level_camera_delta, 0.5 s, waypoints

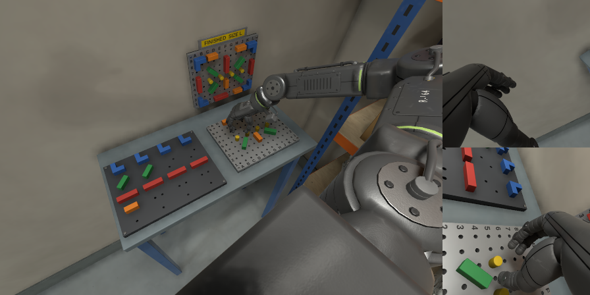R 63 533 477, 3 100 -1, -98 3 22, 31, tips 12 17 105, 20 60 105, 6 61 105, -8 34 56, -18 33 50. L -426 271 107, 0 100 0, 62 0 -78, 81, tips 13 10 103, 18 -89 104, 3 -90 105, -11 -90 102, -24 -88 86. Base. Head -38 53. Camera 1480, 0 80 60, 100 0 0

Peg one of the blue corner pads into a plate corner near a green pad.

R439498498501582501501t500500500i500500500m500500500l500500499 L500500500500500500500 B500500500
